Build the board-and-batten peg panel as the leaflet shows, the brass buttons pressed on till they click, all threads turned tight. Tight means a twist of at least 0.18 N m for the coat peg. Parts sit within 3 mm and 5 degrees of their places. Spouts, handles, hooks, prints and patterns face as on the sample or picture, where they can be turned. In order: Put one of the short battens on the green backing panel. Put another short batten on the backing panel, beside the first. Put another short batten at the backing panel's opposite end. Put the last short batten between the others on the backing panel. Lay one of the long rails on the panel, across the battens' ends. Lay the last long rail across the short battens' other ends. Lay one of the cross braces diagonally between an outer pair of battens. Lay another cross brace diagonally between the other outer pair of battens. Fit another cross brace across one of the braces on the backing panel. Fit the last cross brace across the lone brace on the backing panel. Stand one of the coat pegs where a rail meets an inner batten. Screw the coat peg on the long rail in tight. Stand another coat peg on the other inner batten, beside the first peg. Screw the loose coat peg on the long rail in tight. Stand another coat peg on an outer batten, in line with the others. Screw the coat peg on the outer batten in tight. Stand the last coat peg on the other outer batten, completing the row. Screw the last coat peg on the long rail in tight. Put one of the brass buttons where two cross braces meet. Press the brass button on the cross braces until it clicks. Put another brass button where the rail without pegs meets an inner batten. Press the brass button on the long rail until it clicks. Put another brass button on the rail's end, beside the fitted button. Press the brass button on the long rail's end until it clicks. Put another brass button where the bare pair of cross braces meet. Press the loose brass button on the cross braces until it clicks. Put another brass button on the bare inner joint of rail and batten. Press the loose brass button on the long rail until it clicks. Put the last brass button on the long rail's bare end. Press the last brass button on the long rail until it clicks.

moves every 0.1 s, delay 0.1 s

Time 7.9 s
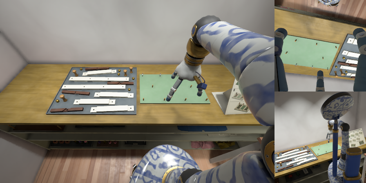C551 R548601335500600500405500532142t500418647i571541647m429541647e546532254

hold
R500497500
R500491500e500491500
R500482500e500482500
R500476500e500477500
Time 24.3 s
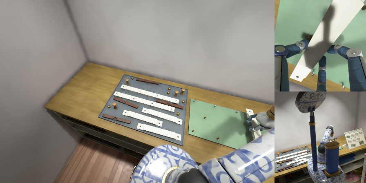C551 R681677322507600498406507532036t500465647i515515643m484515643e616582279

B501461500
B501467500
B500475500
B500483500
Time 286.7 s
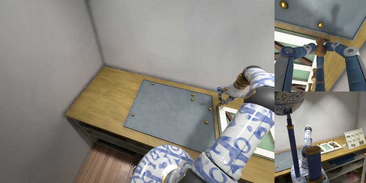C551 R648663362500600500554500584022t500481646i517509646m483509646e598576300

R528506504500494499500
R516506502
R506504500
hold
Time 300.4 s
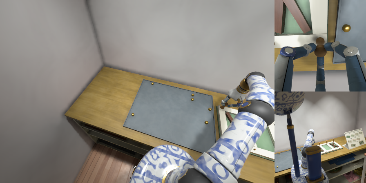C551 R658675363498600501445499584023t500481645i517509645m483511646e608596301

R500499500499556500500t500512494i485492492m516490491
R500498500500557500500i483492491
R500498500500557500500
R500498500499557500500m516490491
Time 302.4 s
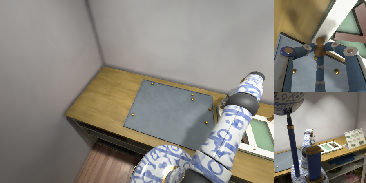C551 R658675363498600501463500407023t500481646i517508645m483510646e599596309

R500499500500490500500t500498500i501501500m499501500
R500500499500467500500t500498500i501501500m498501500
R500500499500453500500t500497500i502501500m497501500
R500500500501446500500t500497500i503501500m497502500
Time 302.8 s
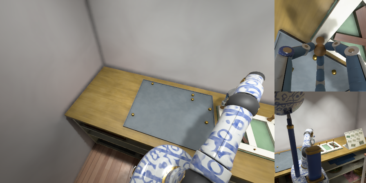C551 R658675363498600500484500401028t500478646i519510646m481511646e600596309

R500500500501444500500i503502500m497502500
R500500500501444500500t500497500i502502500m497502500
R500500500501443500500i502503500
R500500500501443500500m498501500e506500494
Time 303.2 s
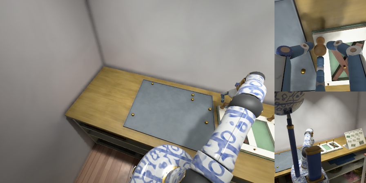C551 R658675363498600501562502421035t500474646i522511646m478513646e601596308

R500499500500444500500i501502501
R500499500500443499500t500499501i501501501
R500500500501443500500
R500500499501444500500
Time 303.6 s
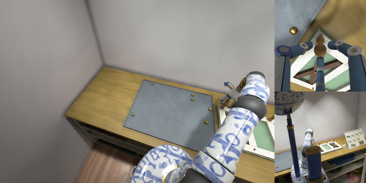C551 R658674363499600500600501494038t500473646i524514647m477514646e603595306

R500500500501444500500
R499500500501444500500
R499500500500444500500
R500499500500444500500
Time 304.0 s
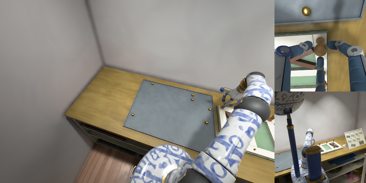C551 R658674363498600501572501569039t500472647i524514647m477514646e605595304

R500500500500444500500
R500500499501444500500
R500500499501443500500
R500499500501444500500
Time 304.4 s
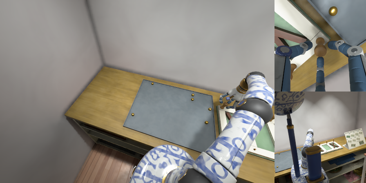C551 R658674363498600501497499600039t500472647i524514647m477514646e606596303

R500500500501444500500
R500500500501444499500t500506500i495497500m504497501
R500500500501444499500t500512500i490494500m509495501
R500499500500457500500t500509500i492496500m507495500
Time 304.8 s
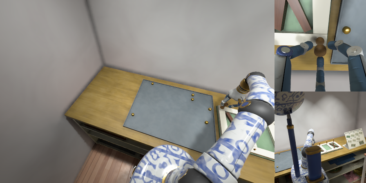C551 R658674363498600501424498565034t500475647i522513647m478513647e608596301

R500500500500479500500t500506498i493496497m506496497
R499500500500494500500t500509495i489493494m512493493
Rt500514492i483489489m519491489
Rt500510495i489493494m514494493
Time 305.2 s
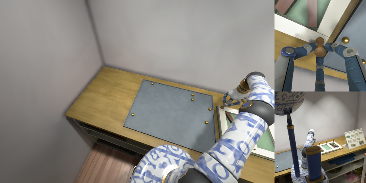C551 R658674363498600501408498540023t500481646i516510646m482509646e608596301

R500499500500513500500i490493494m513495494
R500499500500535500500t500509496
R500499500499550500500
R500499500499555500500i488493493m513493493e499501502
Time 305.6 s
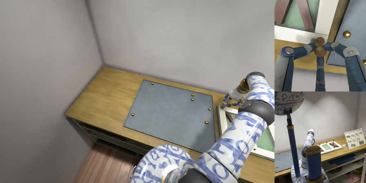C551 R658675363498600501426498567023t500481646i517509646m483511646e608596301

R500499500499557500500t500511494i486492492m514491492
R500499500500557500500t500513494i483491491m515490492
R500498500500557500500t500513493i482491490m516490491
R500498500499557500500
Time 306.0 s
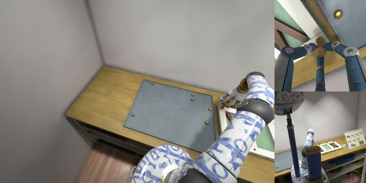C551 R658675363499600501500499600022t500481646i517509646m483510646e607596302

R500499500499557500500
R500498500500557500500
R500498500500557500500
R500498499499557501500
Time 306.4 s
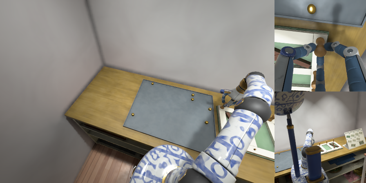C551 R658675363499600501574501567022t500481646i517509646m483510646e605595304

R500498499499557500500
R500498500499557500500
R500498499500557500500
R500498499500556500500
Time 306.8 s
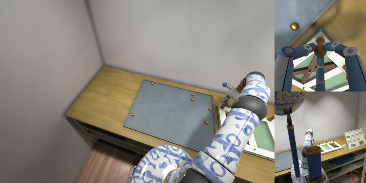C551 R658675363498600500599502490022t500481646i517509646m483510646e603596306

R500498499499557500500
R500498499499556500500
R500498499499557500500
R499498499500557500500
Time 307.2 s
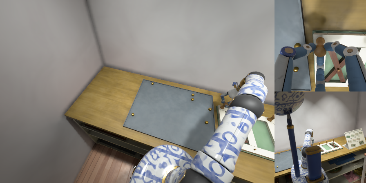C551 R658675363499600500559501420022t500481646i517508646m483510646e602595307

R499498500500556500500
R499498500499557500500i482493491m515490492
R499498500499551501500t500507497i491496496m508495496
R500498499500540500500t500499500i500499500m501500500
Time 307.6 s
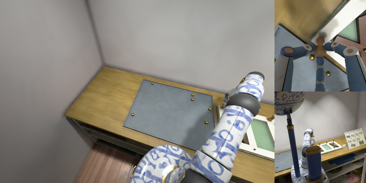C551 R658675363499600500491500400022t500481646i517509645m483510646e600596309

R499498499500517500500i501500500m499501500
R499498500500490500500t500499500i501501500
R500500500500468500500t500499500i501502500m498501500
R500500500501453500500t500498500i502501500m497501500
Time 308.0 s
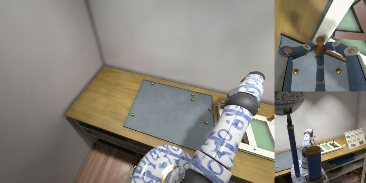C551 R658674363498600500471500404026t500479646i519510646m482511646e599596309

R500500500501445500500t500494500i504503500m495502500
R500500499501443500500i504503500m496502500
R500500499500443500500
R500500500500443500500
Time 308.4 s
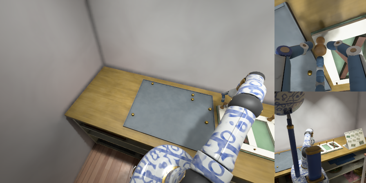C551 R658674363498600501547501412036t500473646i523512646m478513646e601595308

R500500500501443500500m499501500
R501500500501444500500
R500499500501444500500
R500500500501443500500
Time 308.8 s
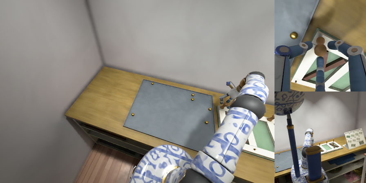C551 R658674363498600500597502475038t500473646i524513646m477514646e603595307

R500500499501443500500
R500500499501444500500
R500500500500444499500
R500500500500443499500
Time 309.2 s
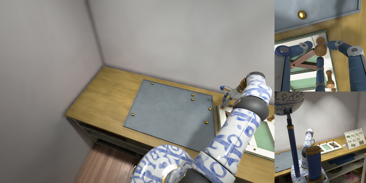C551 R658675363498600501583501556038t500473646i524513646m477514646e604595305

R500499500501444500500
R500499499501443500500e508501493
R500500499500443500500
R500500500500444500500
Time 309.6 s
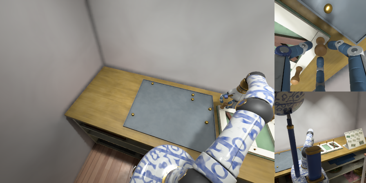C551 R658674363499600501514499599038t500473646i524513646m476514646e606595303

R499500501501444500500
R499500500501444500500
R500499500501444500500t500505500i496498500m504498500
R501500500501443500500t500510500i491495500m509495500
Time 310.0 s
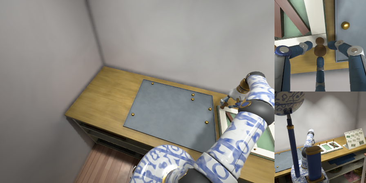C551 R657674363498600501445498584038t500473646i524513646m476514646e608596301

R500500500500456499500t500511500i490495500m509494500
R500500500500478499500t500503499i495498498m504497498
Rt500507496i491494494m511494494
R500500500t500513493i485490490m518492490
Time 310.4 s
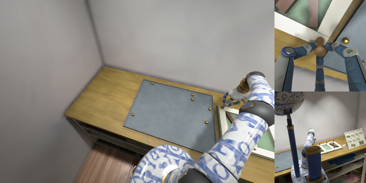C551 R658674363499600501407499537025t500480647i517510646m481509646e609597301

Rt500509496i489493494m513495494
R500499499500513500500
R500499499500535500500i490493495
R500499500499550501500
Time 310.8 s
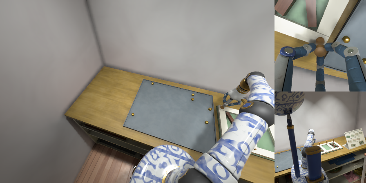C551 R658674363499600501413498549023t500481646i517510645m483510646e609596300

R499499500499556501500t500510496i487492494m513493494
R499499500499557500500t500511495i485491492m515492492
R499499499499556500500t500513494i483491491m516491491
R500499499500556500500
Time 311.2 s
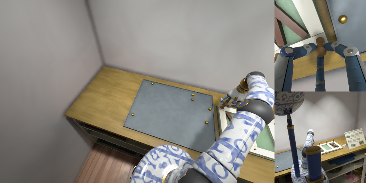C551 R658674363498600500466499594022t500481646i517509646m483510646e607596302

R500499500500557500500
R500499500499557500500t500512494
R500499500499557501500
R500499500500556500500
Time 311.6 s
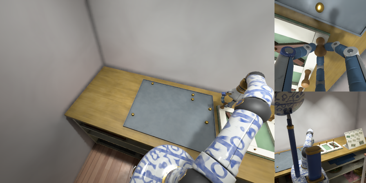C551 R658674363498600500556501583022t500481646i517509646m483510645e605596304

R500499500500556500500
R500499500499556500500
R500499500499557500500
R500499500499556500500
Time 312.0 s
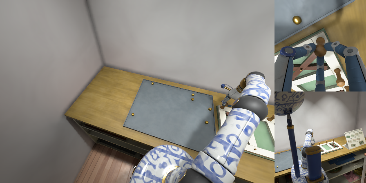C551 R658675363498600500599502514022t500481646i517509646m484510645e604595305

R500499500500556500500
R500499500500557500500
R500498499499556500500
R500499500499557501500
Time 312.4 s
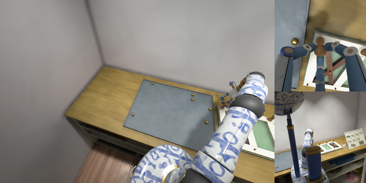C551 R658675363499600501577502436022t500481646i517509646m484510645e602595307

R500499500500556500500
R500498499499556500500
R500498500499556500500
R500499500499551500500t500507497i491495496m508495496
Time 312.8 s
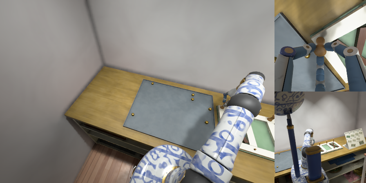C551 R658675363498600500505500400022t500481646i517509645m483510645e600596309

R499498499500540500500t500499500i500499500m500499500
R499498499500518500500i501500500m499500500
R500499500500490500500t500499500i501501500m499501500
R500500500500467500500t500499500i501502500m498501500
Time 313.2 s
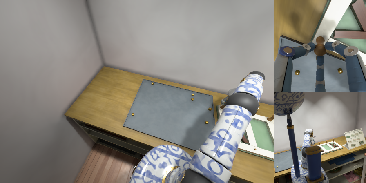C551 R658674363498600501463500407026t500479646i519509646m482510646e599596310

R500500500501453500500t500498500i502502500m498502500
R500500500501446500500t500495500i504503500m496503500
R500500499500444500500m496503500
R500500499500443500500t500496500i503502500e506498493
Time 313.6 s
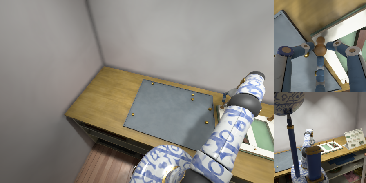C551 R658674363498600501532501405032t500476646i521512646m479512646e600596309

R500500500501444500500m498501501
R500499500501443500500
R500500500501444500500
R500500500501443500500
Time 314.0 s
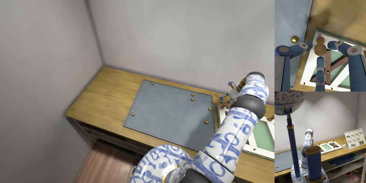C551 R658675363498600500587502450038t500473646i523513646m477514646e603595307

R500500500501443500500
R499500500501444500500
R500500500500444500500
R500499500500444500500
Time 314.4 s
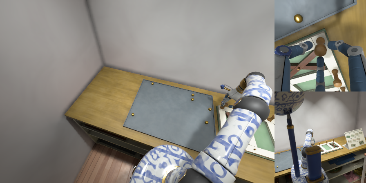C551 R658675363498600501591501541038t500473646i523513646m477514647e604595305

R500500500501444500500
R500500499501444500500
R500500499501444500500
R500500500500443500500
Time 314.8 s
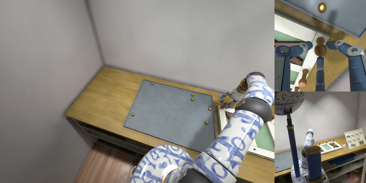C551 R658675363498600501532500595038t500473646i523513646m477514647e606596303

R500500500500443499500
R500499500501444499500
R500499500501444500500
R500500500501444500500t500504501i496498501m505497500
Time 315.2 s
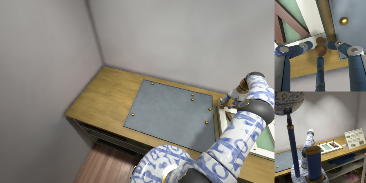C551 R658675363499600501451499587038t500473646i523513646m477514647e607596302

R500500500501443500500t500510501i491495501m510494500
R500499500500455500500t500511500i490495500
R500500500500478500500t500505498i494497497m506496497
Rt500507496i490494494m513494493
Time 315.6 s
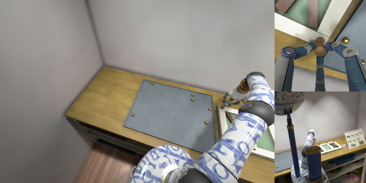C551 R658675363498600500406498535024t500480647i517510648m482510648e609597301

Rt500508495i488492493m515493492
R500500500500500500500i489493494m514494493
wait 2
R500499499
R500499499500504500500t500510495i487491492m517493491
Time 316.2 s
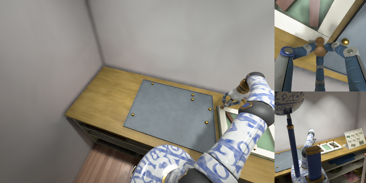C551 R658675363498600501406498534023t500481646i516510646m483509646e609597301

R500499499500522500500t500517491i479487486m525488485
R500499500499541500500t500522488i473484481m530485479
R499499500499551500500t500524486i470482477m533482475
R499499499499553500500t500526484i467481473m535481472
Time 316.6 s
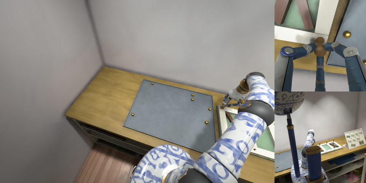C551 R658675363498600500426498567021t500482645i517509645m484509646e608597301

R500499499499553500500
R500499499499553500500
R500498500500552500500
R500498500500552500500
